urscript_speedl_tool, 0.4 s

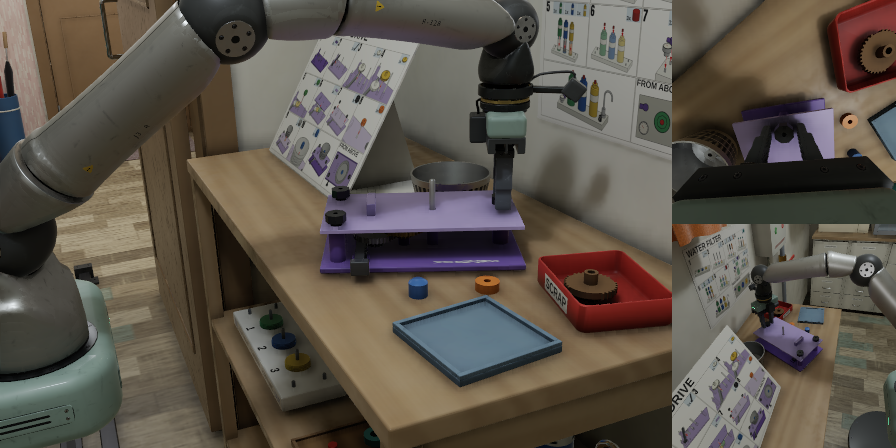R 210 333 959, 0 100 0, -14 0 -99, 36. Base. Camera 1214, -2 35 93, 100 5 0

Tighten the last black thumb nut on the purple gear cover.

speedl(in_tool([0.000, 0.001, 0.001, 0.00, 0.00, -0.01]), a=5)
rq_move(255)
set_base([0.000, 0.000, 0.000])
